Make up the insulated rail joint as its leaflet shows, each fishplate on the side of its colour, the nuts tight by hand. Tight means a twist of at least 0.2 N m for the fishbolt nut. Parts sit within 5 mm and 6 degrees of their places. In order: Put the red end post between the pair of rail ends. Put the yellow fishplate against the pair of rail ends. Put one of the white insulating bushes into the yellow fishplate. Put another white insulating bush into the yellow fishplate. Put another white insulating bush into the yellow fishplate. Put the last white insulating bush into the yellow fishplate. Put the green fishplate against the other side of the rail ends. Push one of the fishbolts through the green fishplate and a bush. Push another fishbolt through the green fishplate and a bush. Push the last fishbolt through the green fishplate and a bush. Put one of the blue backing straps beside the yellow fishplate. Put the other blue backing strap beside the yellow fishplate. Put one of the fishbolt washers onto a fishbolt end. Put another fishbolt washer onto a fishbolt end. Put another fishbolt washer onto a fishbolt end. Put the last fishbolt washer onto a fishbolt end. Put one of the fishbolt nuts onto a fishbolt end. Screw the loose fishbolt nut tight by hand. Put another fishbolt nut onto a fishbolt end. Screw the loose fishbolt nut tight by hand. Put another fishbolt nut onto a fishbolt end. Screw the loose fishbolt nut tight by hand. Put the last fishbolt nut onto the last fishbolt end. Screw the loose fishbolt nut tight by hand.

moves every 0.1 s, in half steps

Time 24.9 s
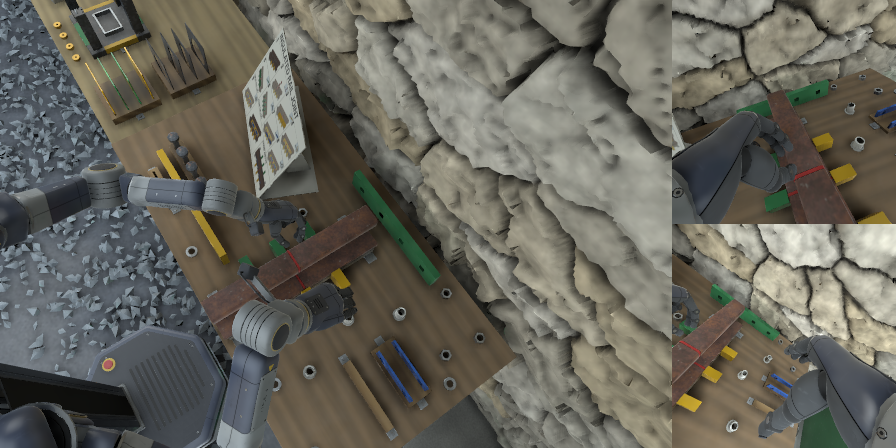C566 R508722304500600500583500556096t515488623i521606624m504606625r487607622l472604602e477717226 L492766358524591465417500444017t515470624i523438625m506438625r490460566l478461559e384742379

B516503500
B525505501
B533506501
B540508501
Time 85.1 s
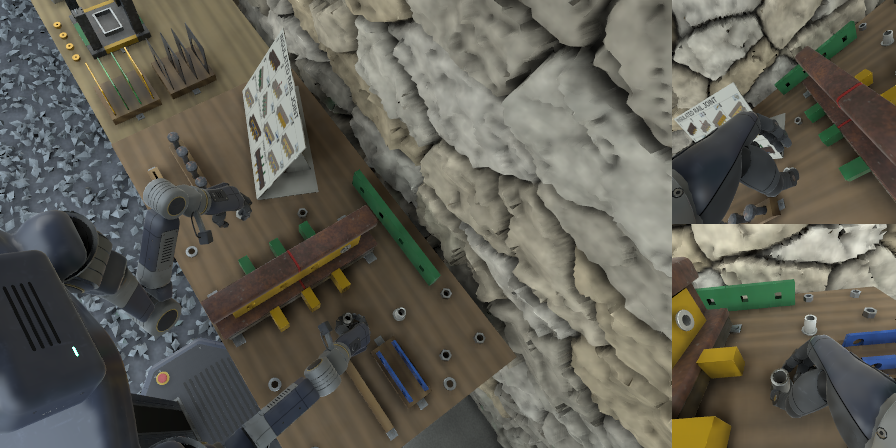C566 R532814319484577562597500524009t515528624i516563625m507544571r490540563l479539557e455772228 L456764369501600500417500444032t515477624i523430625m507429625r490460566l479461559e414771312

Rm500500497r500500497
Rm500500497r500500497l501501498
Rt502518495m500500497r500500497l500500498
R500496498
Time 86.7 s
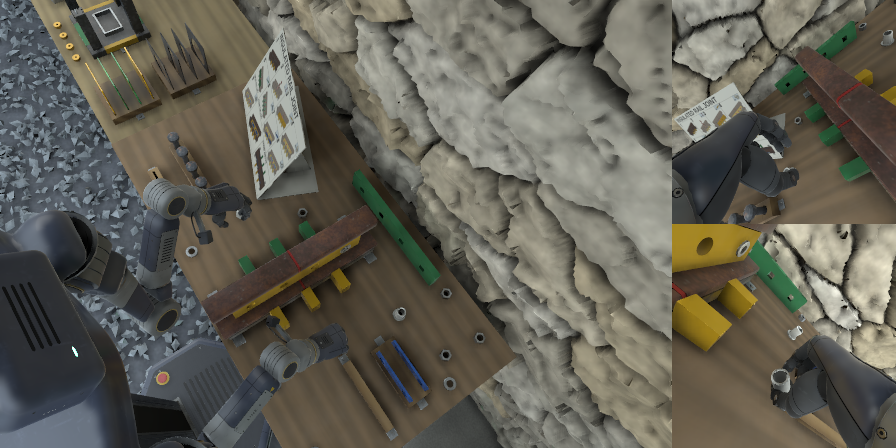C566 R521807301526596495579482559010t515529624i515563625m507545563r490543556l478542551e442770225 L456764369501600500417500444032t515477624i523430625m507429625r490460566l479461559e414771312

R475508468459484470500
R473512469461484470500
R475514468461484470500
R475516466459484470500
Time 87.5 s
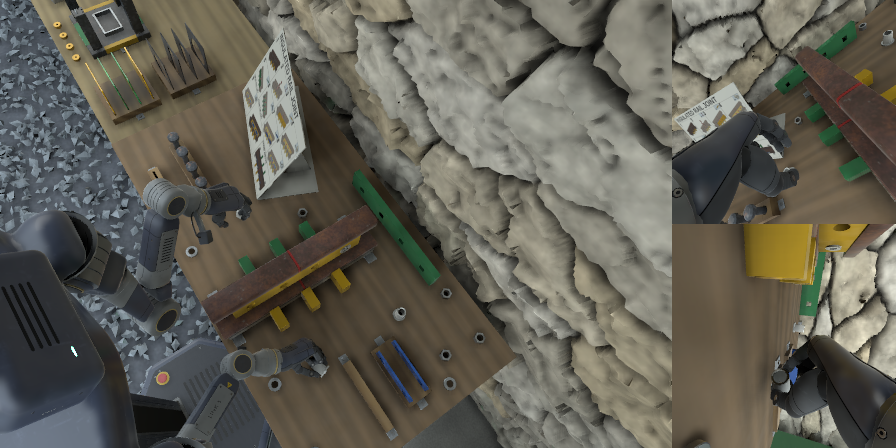C566 R512813285569558457555497584010t515529624i515563625m507545563r490543556l478542551e430765217 L456764370501600500417500444032t515477624i523430625m507429625r490460566l479461559e414771312

R486520479478492484500
R497516492493498495500
R500508498498500498500
hold
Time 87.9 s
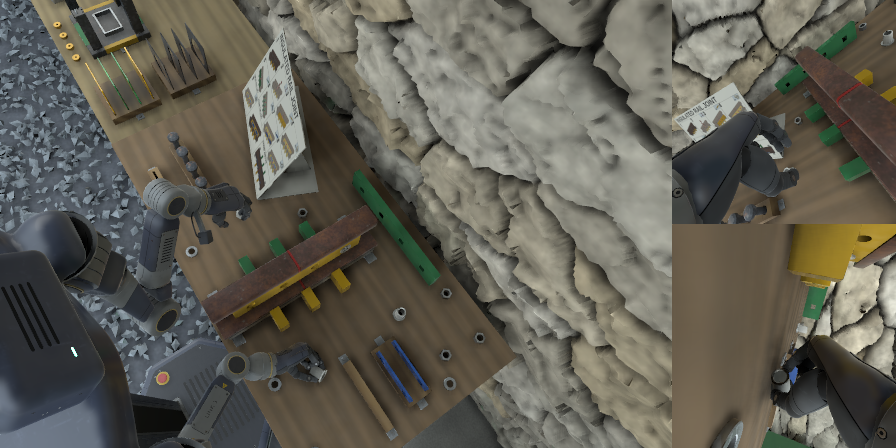C566 R511815284573551455553500585010t515529624i515563625m507545563r490543556l478542551e430765216 L456764370501600500417500444032t515477624i523430625m507429625r490460566l479461559e414771312

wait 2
R502500498t501509498i502491498
R504500498502500502500t500501500i500499500
R502498496505500508500t500499500i500501500
R500494496508500515500t500497500i500502500
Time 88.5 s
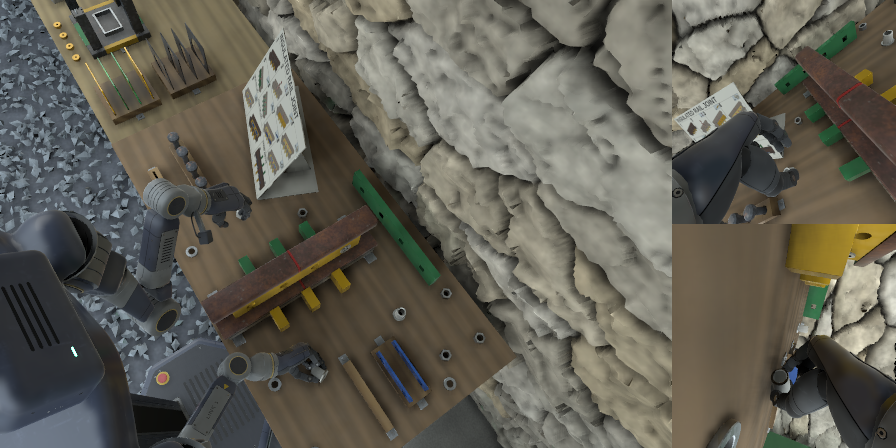C566 R511815283572554455553500585012t515527624i515565626m507545563r490543556l478542551e429765216 L456764370501600500417500444032t515477624i523430625m507429625r490460566l479461559e414771312

R502490496515500525500t500496500i500503500
R504490496521500534500t500493500i500507500m500500502r500499502l500499501
R504490496524500540500t500495500m500499507r500496503l501498505
R503492494526500544500m500498508r500499505l500499503
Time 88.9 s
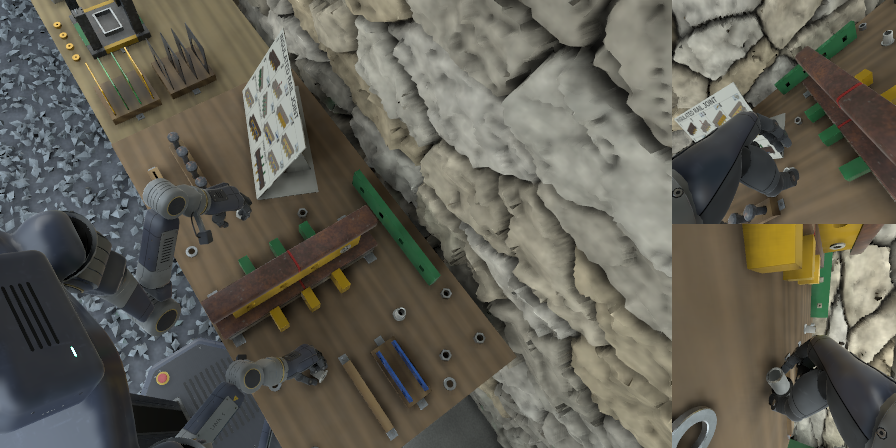C566 R512814283559572463553501585020t515522624i515570626m507545564r490542557l478542552e425763216 L456764370501600500417500444032t515477624i523430625m507429625r490460566l479461559e414771312

R505494493529500545500i500502500m499499507r500499504l501498505
R506494495529498545500m499500504r500501505l501499504
R504496498529498545500
R504496498529500545500m500500502r500500503
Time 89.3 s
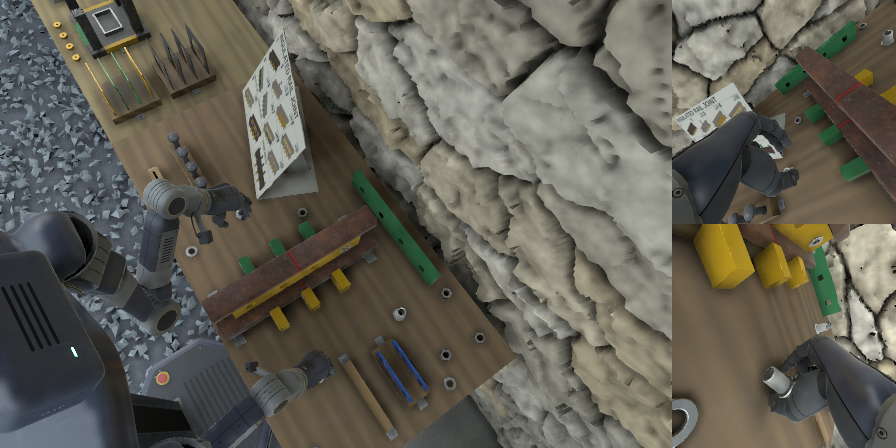C566 R512814282531593480553501585022t515520624i515573626m506543572r490541563l479539558e429765217 L456764369501600500417500444032t515477624i523430625m507429625r490460566l479461559e414771312

R504496498529500545500r500500502l500500502
R504496498529498545500
R506498495529500547500r500499501
R506500495529500547500t500501500r500499501
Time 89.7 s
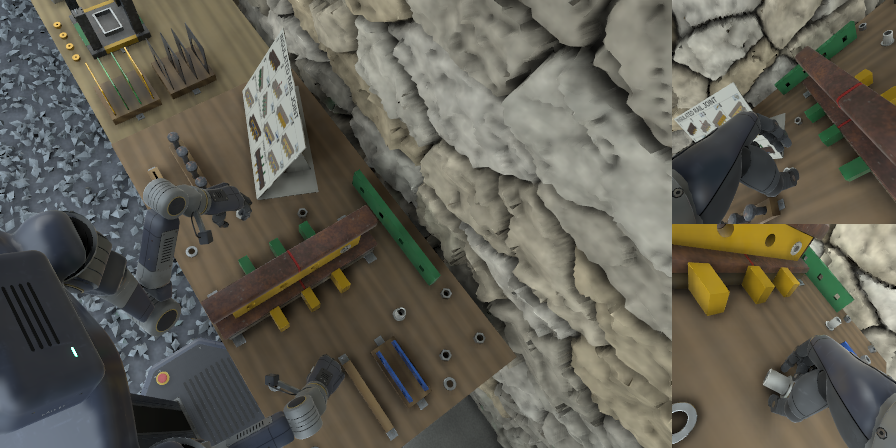C566 R513814282493600504552500585022t515520624i515573626m506543574r490541565l479539560e437768222 L456764370501600500417500444032t515477624i523430625m507429625r490460566l479461559e414771312

R506500495527500546500
R506500495526500544500
R504498496522500536500
R504498496516500524500
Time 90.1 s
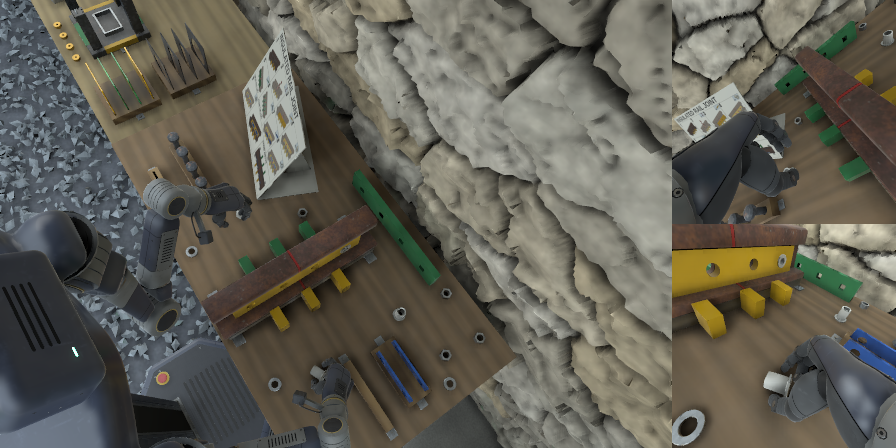C566 R513814282462590523552500585022t515521624i515573626m506543574r490540566l479539560e447771228 L456764369501600500417500444032t515477624i523430625m507429625r490460566l479461559e413771312

R500498498509500513500
hold
R498500500
hold
hold
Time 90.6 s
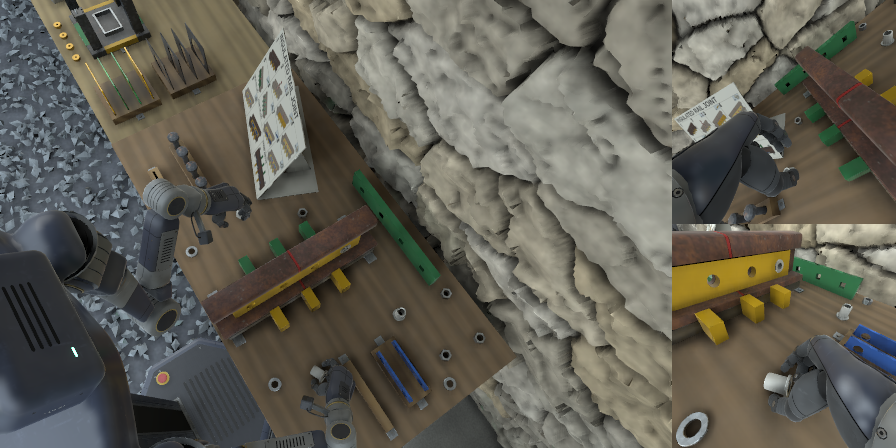C566 R513813282457586526552500585022t515521624i515573626m506543574r490540566l479539560e449772229 L456764369501600500417500444032t515477624i523430625m507429625r490460566l479461559e413771312

R496504500
R494508503
R496506500
R498502500
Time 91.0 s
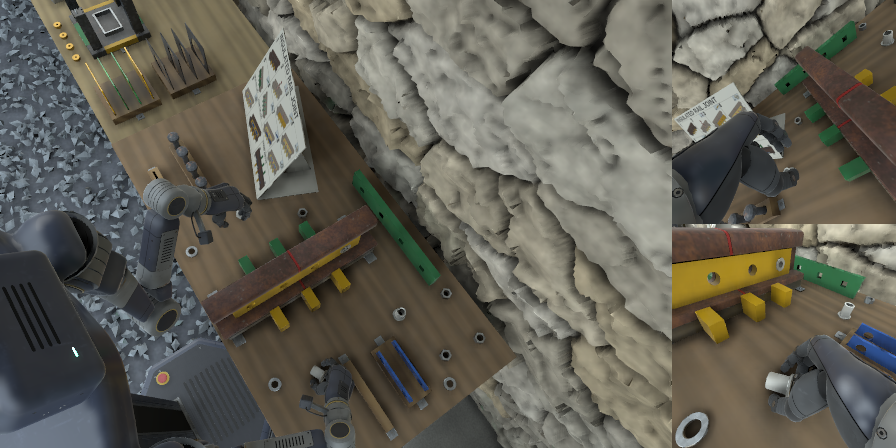C566 R512815283457586526552500586022t515521624i515573626m506543574r490540566l479539560e448772229 L456764369501600500417500444032t515477624i523430625m507429625r490460566l479461559e413771312

hold
hold
Rt500504500i500495500
Rt500505500i500494500
Ri500494500
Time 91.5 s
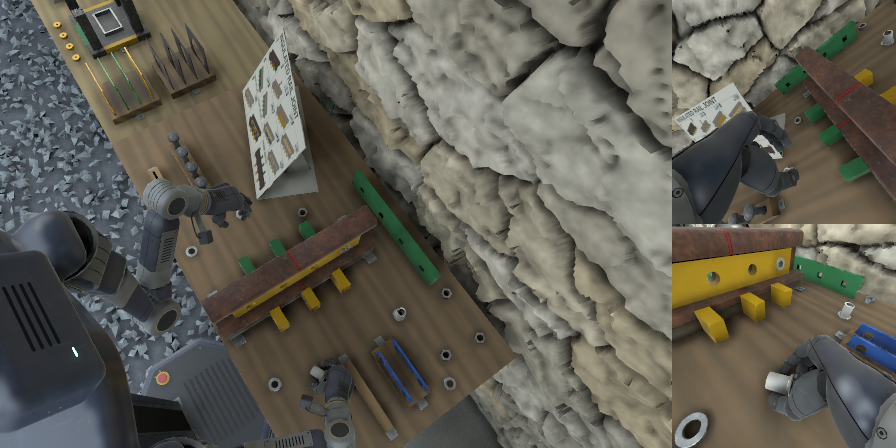C566 R512815283457586526552500585017t515524624i515570626m506543574r490540566l479539560e448772229 L456764369501600500417500444032t515477624i523430625m507429625r490460566l479461559e413771312

Rt500504500i500494500
Rt500504500i500494500
Rt500504500i500494500
Ri500495499
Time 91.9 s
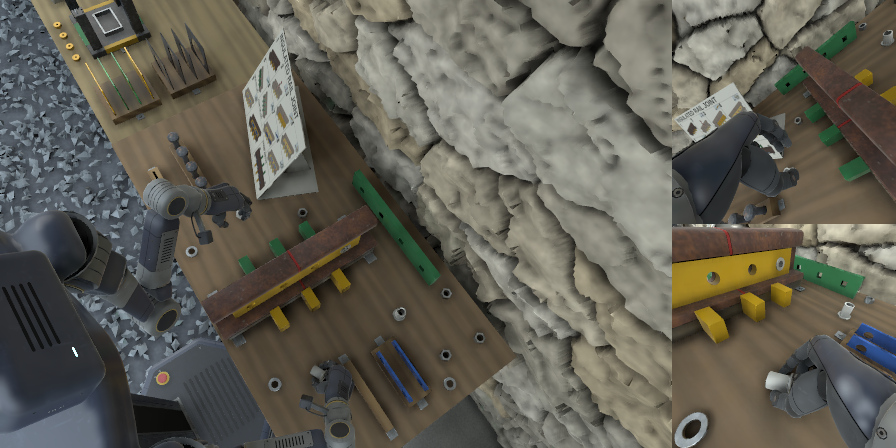C566 R512815283457586526552500585011t515527625i515564626m506543574r490540566l479539560e448772229 L456764369501600500417500444032t515477624i523430625m507429625r490460566l479461559e413771312

Rt501511497i502488496m500500498r500501498l500500498
Rt501519494i503481493m500500497r500500497l501500497
Rt502522493i504480492m500500497r500500497
Rt502523492i503479492m500500497r500500497l501501497
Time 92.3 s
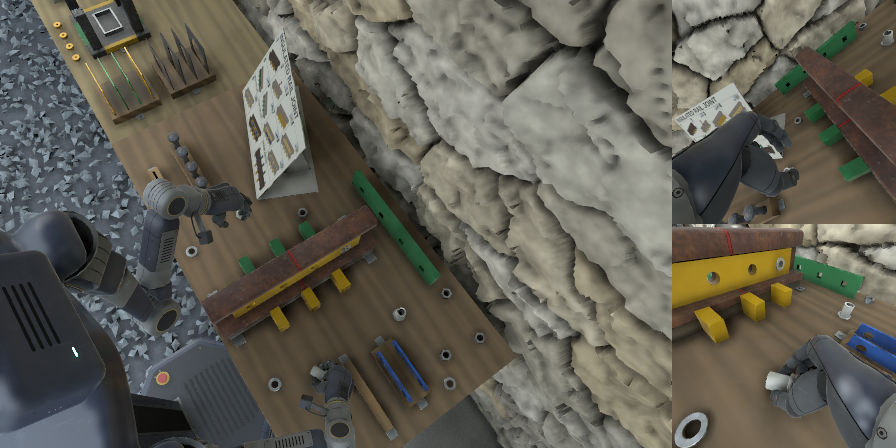C566 R512815283457587526552500585009t515528624i516562625m506543571r490540563l479539557e448772229 L456764369501600500417500444032t515477624i523430625m507429625r490460566l479461559e413771312

Rt502522493m500500497r500500497
Rm500500497r500500497l500500498
Rm500500497r500500497l500500498
hold
Rt502517495i503484495m500500498
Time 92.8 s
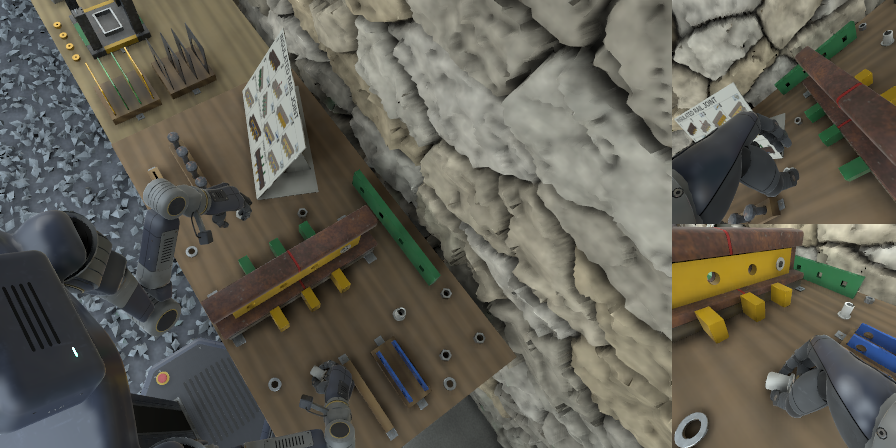C566 R512815283457586526552500585009t515528624i515562625m506544567r490540559l479540554e448772229 L456764369501600500417500444032t515477624i523430625m507429625r490460566l479461559e413771312

Rt501506499i501494499m500500501r500500501
Rt500499500i500501500l500500501
Rt500498500i500502500
Rt500497500i500503500
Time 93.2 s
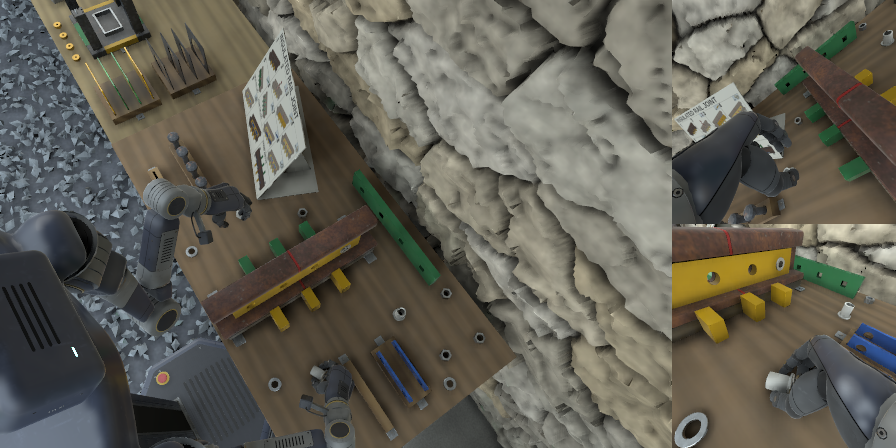C566 R512815283457586526552500585013t515526625i515565626m506544568r490540560l478540555e448772229 L456764369501600500417500444032t515477624i523430625m507429625r490460566l479461559e413771312

Rt500496500i500503500
Rt500493500i499507500m500500502r500500502l500500502
Rt500496500m500501503r500501503
Rm500501503r500500504
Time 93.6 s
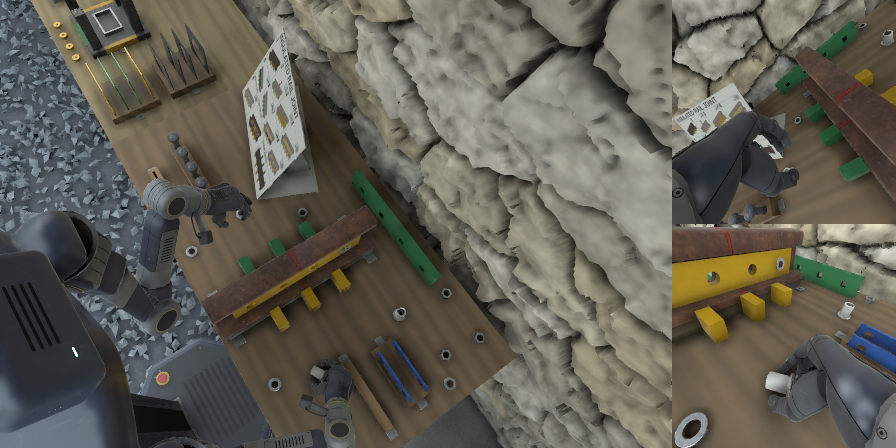C566 R512815283457586526552500585022t515521625i515572626m506544570r491541562l478540556e448772229 L456764369501600500417500444032t515477624i523430625m507429625r490460566l479461559e413771312

Rm500500502r499500503l500500502
Rm500500502
Rm500500502r500500502
Rm500500502l500500501
hold
Rm500500501
Rm500500501l501499501
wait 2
R500500498
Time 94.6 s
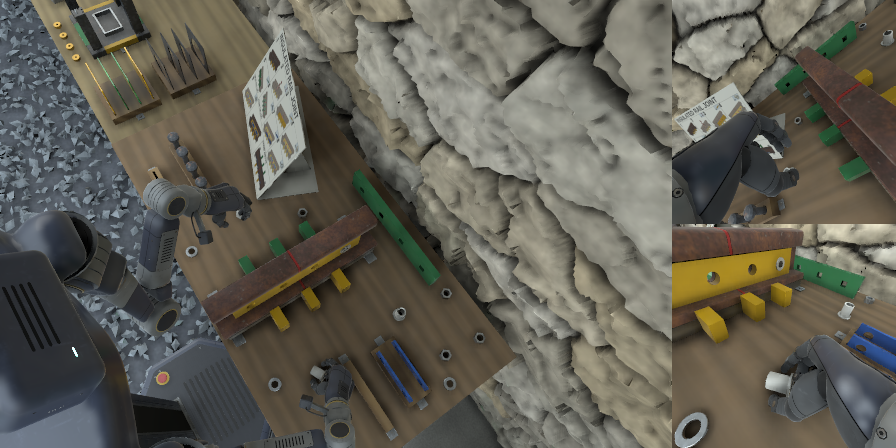C566 R512815283457586526552500585022t515521625i515573626m506544574r490540566l479539559e448772229 L456764369501600500417500444032t515477624i523430625m507429625r490460566l479461559e413771312

R500502500
R500502500
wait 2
Rt500505500i500493500
Rt500506500
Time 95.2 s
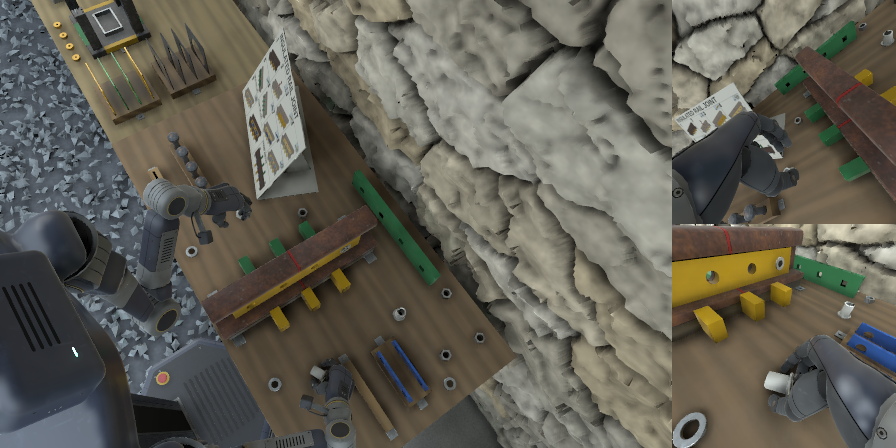C566 R513815283457586526552500585020t515522625i515571626m506544574r490540566l479539559e449772229 L456764369501600500417500444032t515477624i523430625m507429625r490460566l479461559e413771312

Ri500492500
Rt500505500i501492500
Rt500505500i501492500
Rt500501500i500496499
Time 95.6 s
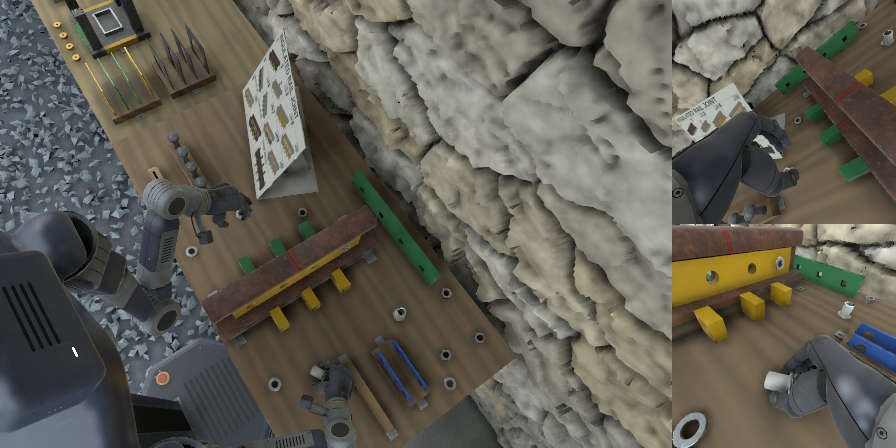C566 R513815283457586526552500585011t515527625i515563627m506544574r490540566l479539559e449772229 L456764369501600500417500444032t515477624i523430625m507429625r490460566l479461559e413771312

Rt501509497i502489496m500500499r500500499l500500499
Rt502518494i503482493m500500497r500500497l500500497
Rt503524492i504479492l501500497
Rt501516496i502487496m500500497r500500497
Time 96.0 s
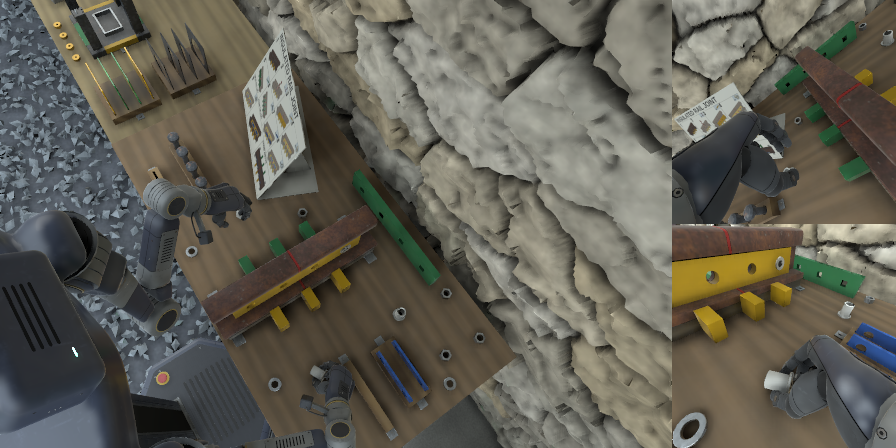C566 R513815283457587526552500585008t515528624i516560625m507544572r490540564l479539557e449772229 L456764369501600500417500444032t515477624i523430625m507429625r490460566l479461559e413771312

Rt501509498i501492498m500500497r500500497l501501498
Rm500500497l500500498
Ri501491497m500500497r500500497l500500498
Rt501507499i501493498l500500499
